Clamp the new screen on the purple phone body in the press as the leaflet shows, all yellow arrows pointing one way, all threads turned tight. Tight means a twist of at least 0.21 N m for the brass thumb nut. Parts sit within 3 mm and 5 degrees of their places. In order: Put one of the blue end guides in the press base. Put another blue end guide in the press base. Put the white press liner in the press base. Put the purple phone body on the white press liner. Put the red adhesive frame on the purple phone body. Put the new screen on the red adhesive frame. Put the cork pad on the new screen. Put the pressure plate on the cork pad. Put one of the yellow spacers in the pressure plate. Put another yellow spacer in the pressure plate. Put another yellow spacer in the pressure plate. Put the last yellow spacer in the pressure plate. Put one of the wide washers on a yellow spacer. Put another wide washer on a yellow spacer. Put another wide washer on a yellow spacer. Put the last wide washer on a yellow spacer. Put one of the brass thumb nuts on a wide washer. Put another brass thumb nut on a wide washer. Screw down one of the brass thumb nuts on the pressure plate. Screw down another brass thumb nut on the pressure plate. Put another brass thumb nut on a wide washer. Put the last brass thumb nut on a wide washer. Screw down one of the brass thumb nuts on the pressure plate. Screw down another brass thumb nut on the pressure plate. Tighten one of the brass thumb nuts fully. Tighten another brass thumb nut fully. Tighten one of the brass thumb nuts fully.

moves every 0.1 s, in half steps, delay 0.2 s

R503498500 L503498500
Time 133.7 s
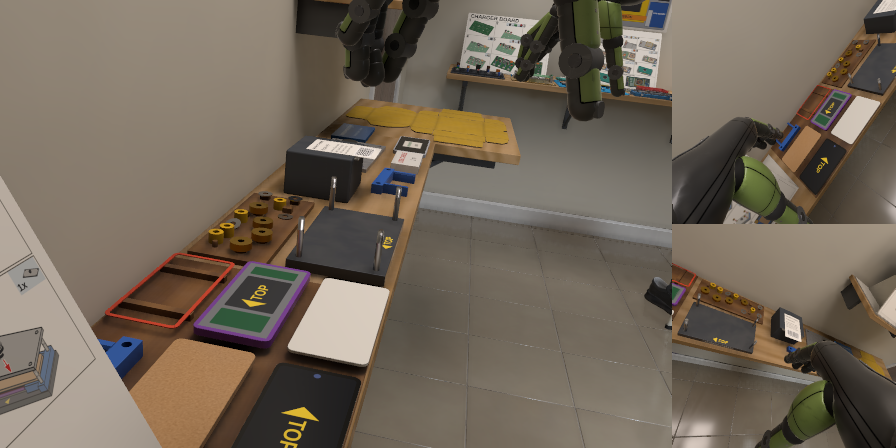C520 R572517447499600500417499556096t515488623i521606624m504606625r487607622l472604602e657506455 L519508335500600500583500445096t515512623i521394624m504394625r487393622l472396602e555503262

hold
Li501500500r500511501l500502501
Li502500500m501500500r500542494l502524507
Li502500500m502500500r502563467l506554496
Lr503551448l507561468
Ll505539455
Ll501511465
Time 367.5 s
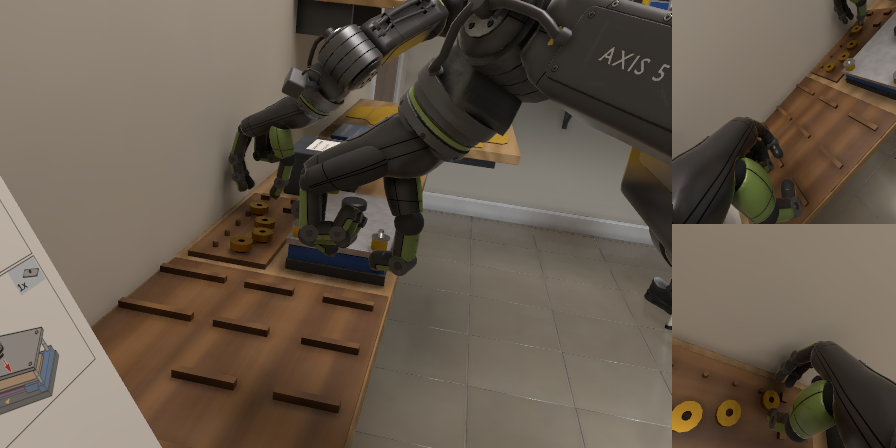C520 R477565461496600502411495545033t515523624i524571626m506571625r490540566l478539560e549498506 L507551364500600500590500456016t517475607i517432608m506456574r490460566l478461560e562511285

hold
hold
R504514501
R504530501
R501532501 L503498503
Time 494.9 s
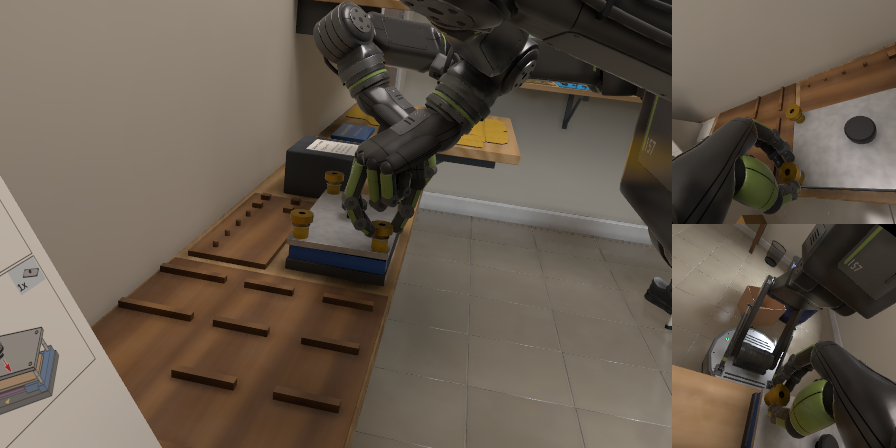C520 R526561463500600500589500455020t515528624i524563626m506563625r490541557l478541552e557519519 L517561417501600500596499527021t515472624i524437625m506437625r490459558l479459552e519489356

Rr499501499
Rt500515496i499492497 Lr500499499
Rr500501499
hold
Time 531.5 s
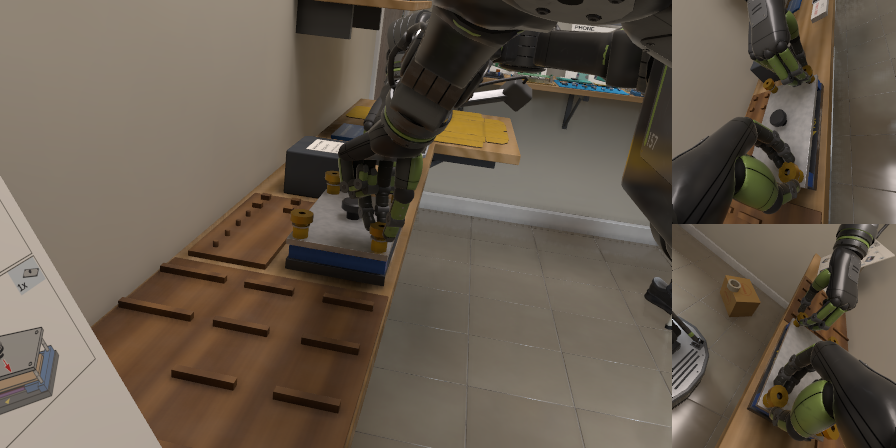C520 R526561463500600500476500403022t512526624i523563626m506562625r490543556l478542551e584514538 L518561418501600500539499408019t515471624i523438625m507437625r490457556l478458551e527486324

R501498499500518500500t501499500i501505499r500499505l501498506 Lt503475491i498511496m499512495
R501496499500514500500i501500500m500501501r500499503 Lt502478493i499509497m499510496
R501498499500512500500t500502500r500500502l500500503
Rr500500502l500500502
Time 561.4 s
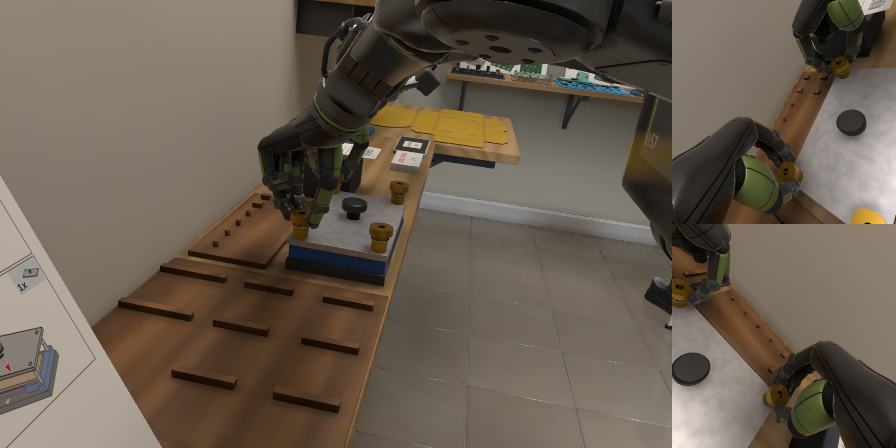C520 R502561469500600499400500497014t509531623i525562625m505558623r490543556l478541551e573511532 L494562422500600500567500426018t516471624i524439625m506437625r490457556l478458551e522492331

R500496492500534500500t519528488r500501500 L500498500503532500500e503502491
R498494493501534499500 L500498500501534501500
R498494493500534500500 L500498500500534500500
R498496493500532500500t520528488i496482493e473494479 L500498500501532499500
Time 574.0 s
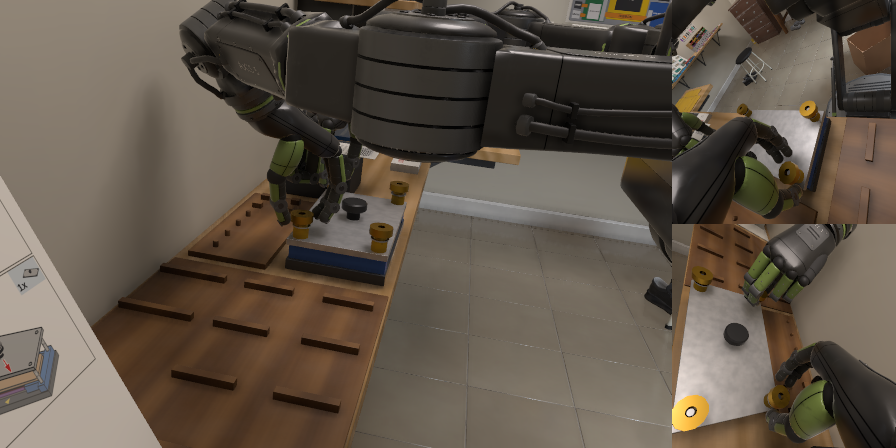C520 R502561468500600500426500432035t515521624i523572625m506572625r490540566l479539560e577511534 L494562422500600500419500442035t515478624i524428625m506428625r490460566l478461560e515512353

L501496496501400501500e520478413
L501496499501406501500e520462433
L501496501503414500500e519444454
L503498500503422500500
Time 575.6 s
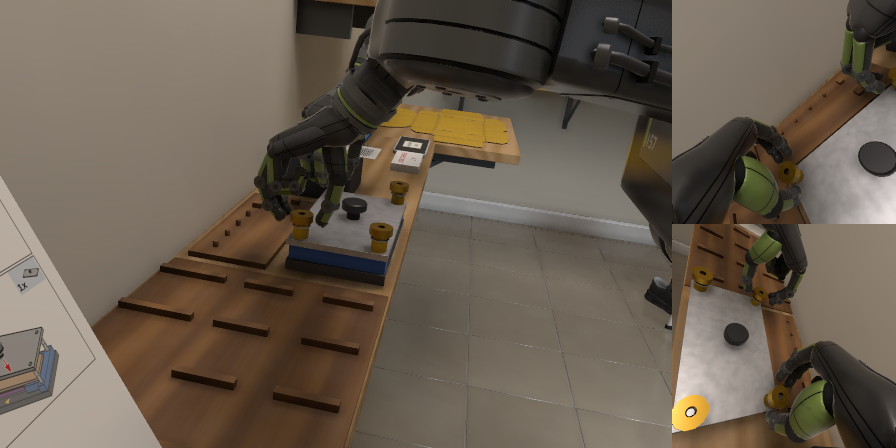C520 R502561468500600500426500432035t515521624i523572625m506572625r490540566l479539560e576511534 L494562422500600500595500470035t515478624i524428625m506428625r490460566l478461560e518499339

L503498497
hold
Lt500496500i500504500m500505500
hold
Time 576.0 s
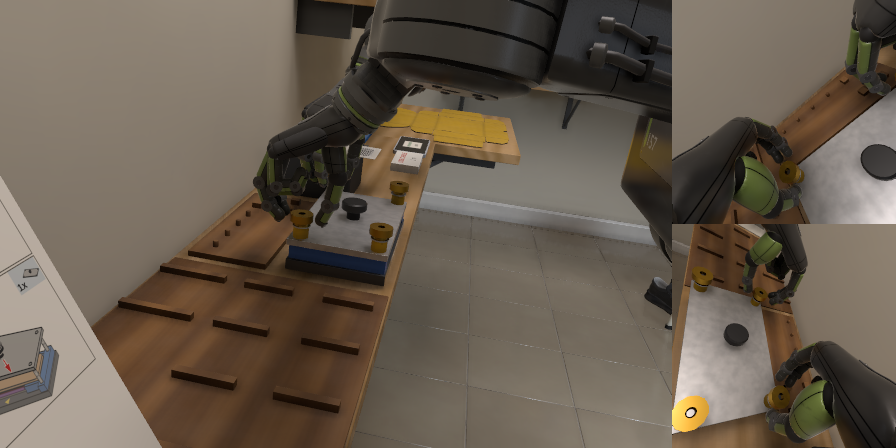C520 R502561468500600500426500432035t515521624i523572625m506572625r490540566l479539560e576511534 L494562422500600500596500471035t515478624i524428625m506428625r490460566l478461560e518499339

Li500504500m500505500
Lt500497500i500504500m500505500
Lt500497500i500504500m500505500
Lt500497500i500504500m500505500
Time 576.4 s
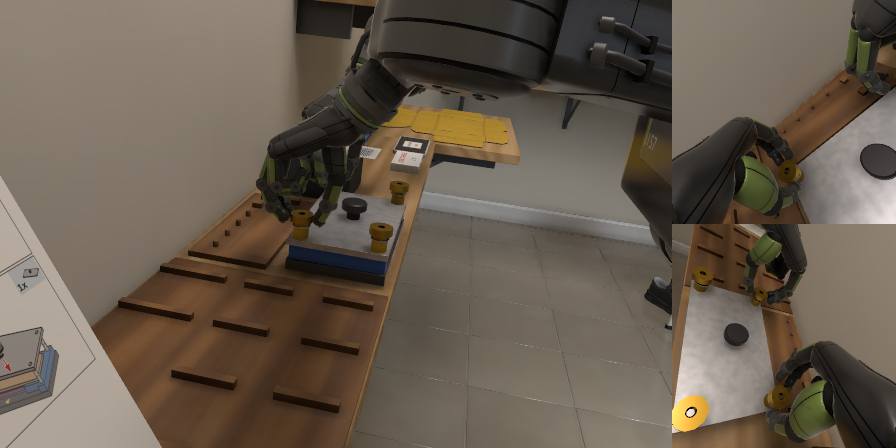C520 R502561468500600500426500432035t515521624i523572625m506572625r490540566l479539560e577511534 L494562422500600500596500471027t515474624i524432625m506433625r490460566l478461560e518499339

Lt500502500i500504500m500501500
Li500502500
Lt501490498i499503499m500505498r500500499l501500499
Lt502478494i499509497m499511495r500500497l501500497
Lt502477493m499511495
Li499510497m499512496r500500497l501500497
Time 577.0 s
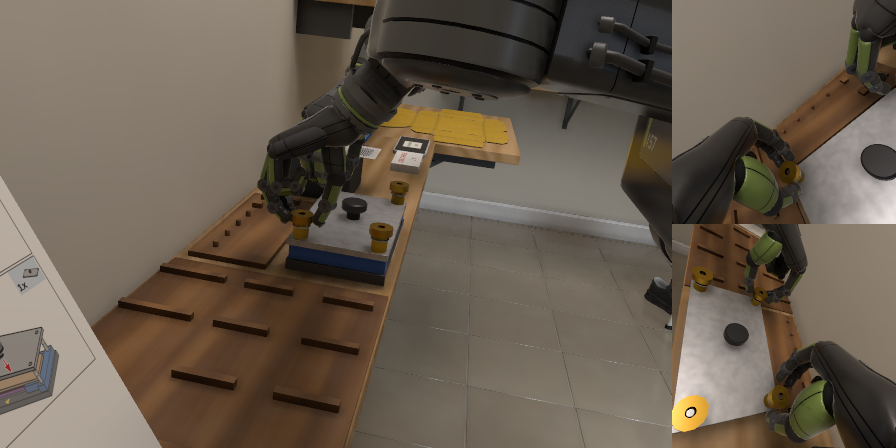C520 R502561468500600500426500432035t515521624i523572625m506572625r490540566l479539560e577511534 L494562422500600500596500471021t515473624i523436625m507437625r490460566l479461559e518499339

L500498500500506500500i498511497m500511496r500500497l501500498
L500498500500518500500t502480494l500500498
L503498500500526500500i498510497r500500497l500500498
L503498500500532500500
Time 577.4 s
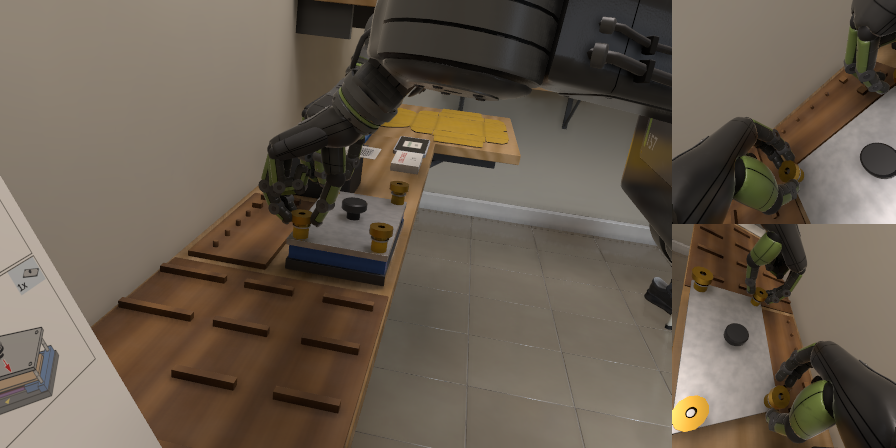C520 R502561468500600500426500432035t515521624i523572625m506572625r490540566l479539560e577511534 L494562422500600500595500469019t515471624i524437625m506438625r490460562l479461556e518499339

L503498500500534500500t501476492i498512496m499511495r500499497l500499498
L504498501501532501500t500473490i498514495m499512494l500499498e507498479
L504498501501532501500t498470488i498516494m499512494r500499498
L504498501500534500500r500499498l500499498
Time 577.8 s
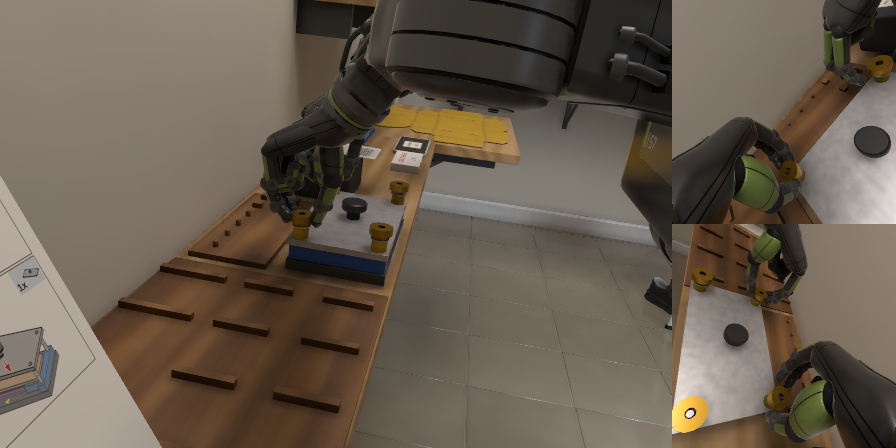C520 R502561468500600500426500432035t515521624i523572625m506572625r490540566l479539560e576511534 L494562422500600499586499449019t519472624i523436625m506440625r490460559l479460554e520500334

L504498501501534499500t496471489
L503498503501534499500t495472489r500499499l500499499
L503496503501530501500
L504496504501522501500t492473489r499498499
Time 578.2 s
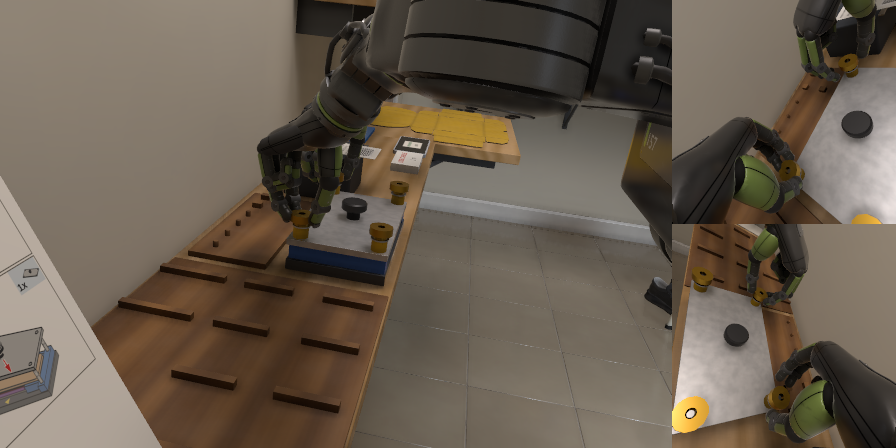C520 R502561468500600500426500432035t515521624i523572625m506572625r490540566l479539560e577511534 L494562422500600500572500431016t521470624i523436625m504441624r490459557l478459551e521500330

L504496504500516500500t490473489
L506496503500514500500
L506496503500512500500t488473489m501509496
L501498501500496500500
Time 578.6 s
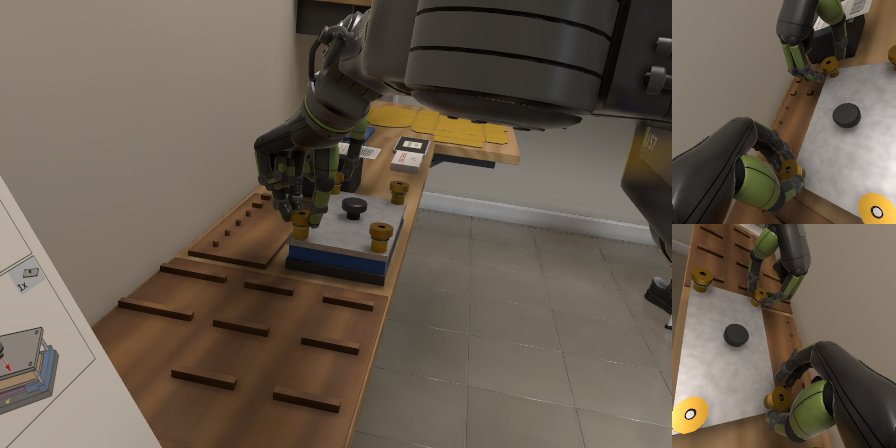C520 R502561468500600500426500432035t515521624i523572625m506572625r490540566l479539560e577511534 L494562421500600500560500420015t523470624i523436625m504442624r490457556l478458551e521500328

Lt486473489
hold
Lt485472488
hold
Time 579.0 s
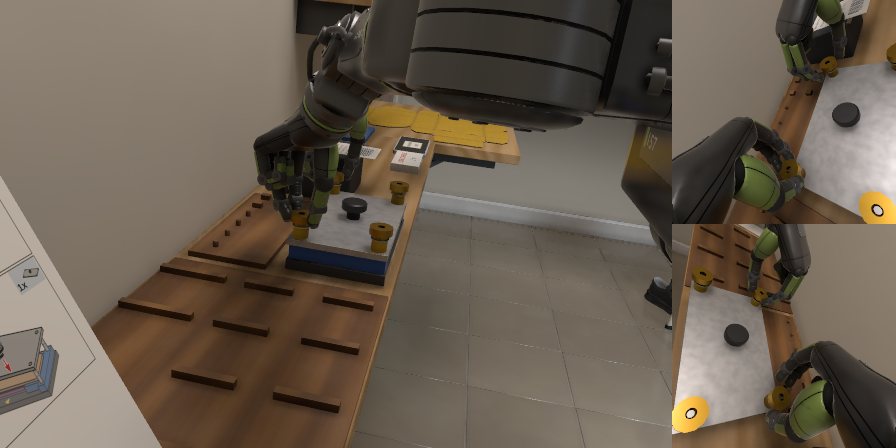C520 R503561468500600500426500432035t515521624i523572625m506572625r490540566l479539560e577511534 L494562421500600500560500420016t522470624i523436625m504442624r490457556l478458551e521500328

L503498500500504500500
L503498500500510500500
L503498500500512500500
hold
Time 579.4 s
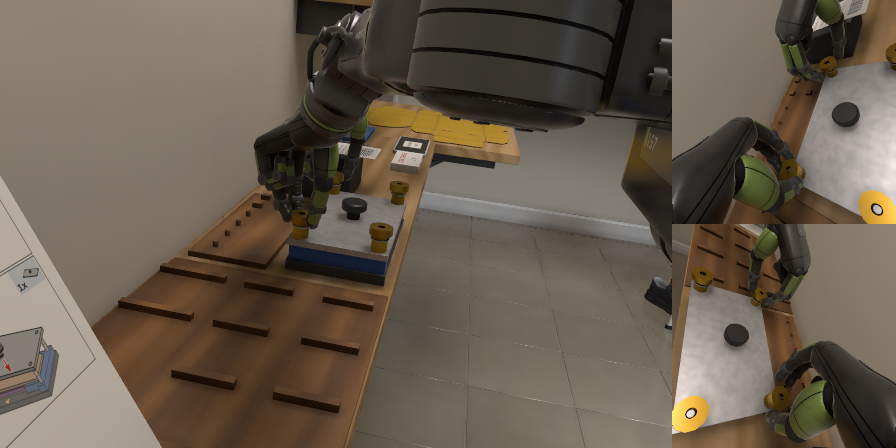C520 R502561468500600500426500432035t515521624i523572625m506572625r490540566l479539560e577511534 L494562421500600500559500419016t521470624i523436625m504442624r490457556l478458551e522500328

hold
L503498503500506500500t487476490i499515495m501508496
L503498503500510500500t494490497i500506498m501503498
L503498500500514500500t500501500i500499500m500499500
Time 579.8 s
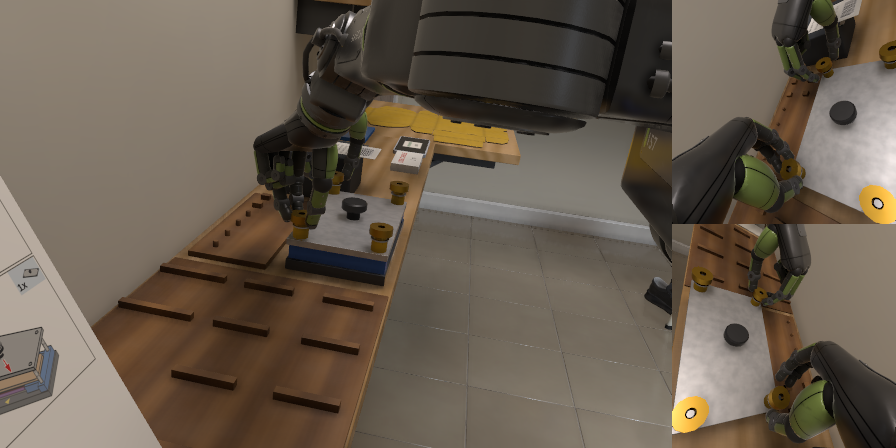C520 R502561468500600500426500432035t515521624i523572625m506572625r490540566l479539560e577511534 L494562421500600500556500417016t521470624i523435625m504442624r490457556l478458551e522501328

L504498501500516500500t499503500i499497500m500497500
L504498501500520500500t498505500i499496500m500495500
L506498503500522500500t495508500i500492500m500486501r500502504l500501503
L506496503500522500500t495506500m501484501r500501504
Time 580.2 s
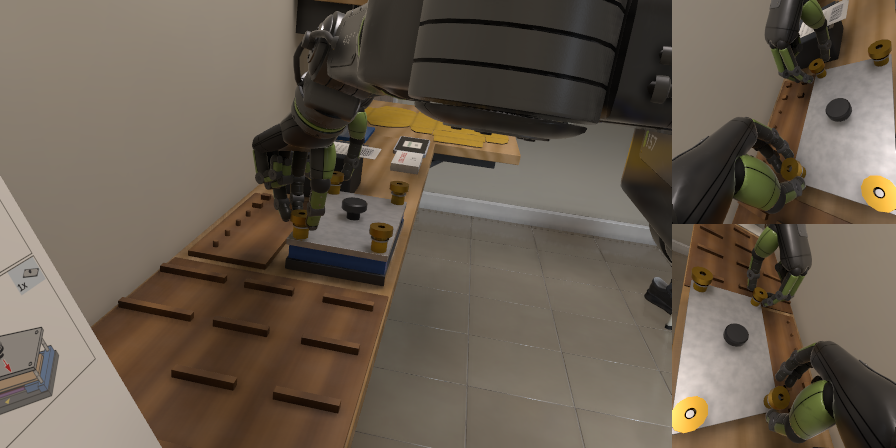C520 R502561468500600500426500432035t515521624i523572625m506572625r490540566l479539560e577511534 L493562421500600500548500412021t522473624i523433626m504442624r490457556l478458551e522501327

L503496500500520500500t495503501i501498500m502490501r500502507l501502506
L500498497500516500500t497500500m502498500r500500504l501501504
L500500497500512500500i500502500r500500503l500500503
Lr500500502l500500502
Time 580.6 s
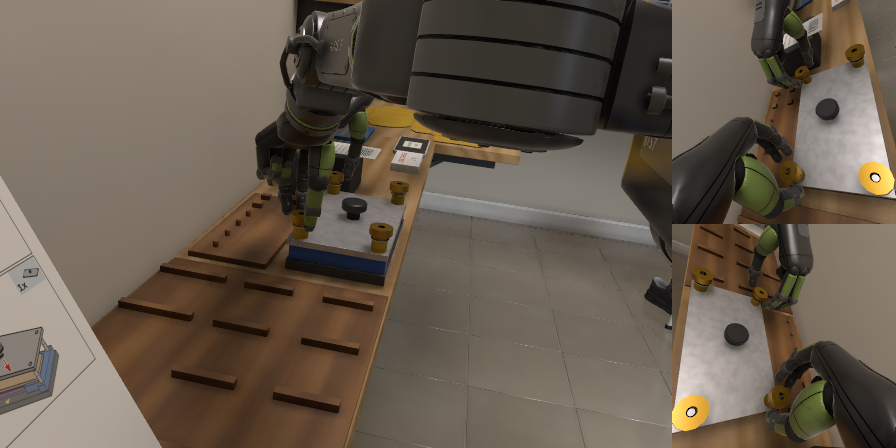C520 R503561468500600500426500432035t515521624i523572625m506572625r490540566l479539560e577511534 L494561422500600500533500406038t517479625i524426626m505426625r490459561l478460556e522503327

Lt499500500m500501500r500500502
hold
Lr500500501l501500501
Rt500504500i500495500m500495500 Lr500501501
hold
Rt500504500i500495500m500495500 Lr500501501
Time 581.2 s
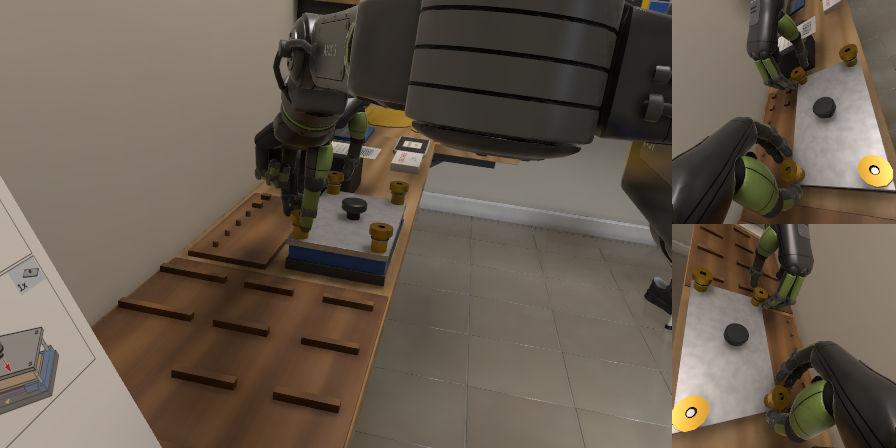C520 R502561468500600500426500432035t515521624i523572625m506572625r490540566l479539560e577511534 L494562422500600500530500405035t515478624i524428626m506428625r490459565l478460559e522504327

Rt500503500i500495500m500495500
Rt500499500i500495500m500495500
Rt500498500i500495500m500495500
Ri500495500m500495500
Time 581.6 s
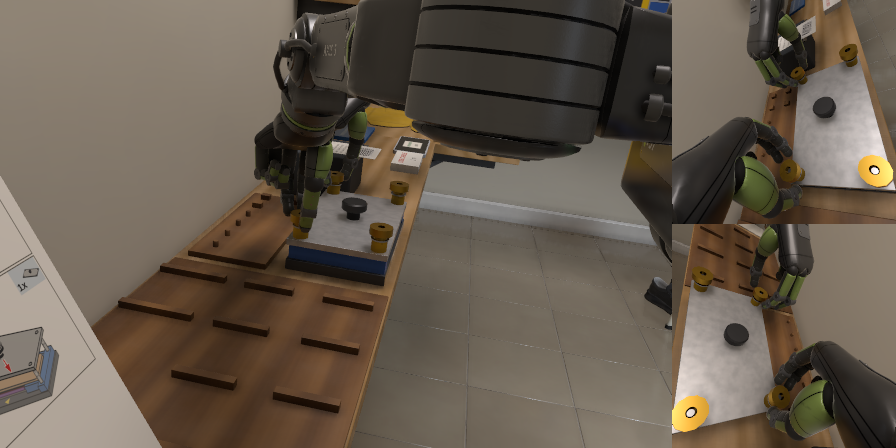C520 R502561468500600500426500432025t515525624i523565625m506565625r490540566l479539560e577511534 L494562422500600500530500405035t515478624i524428626m506428625r490460566l479460559e522504327

Rm501500500
Rt501512498i499495498m500495498r500500499l500500499
Rt502524494i498490496m500490495r500500497l501500497
R503498500500502500500t502527492i498488495m499488494
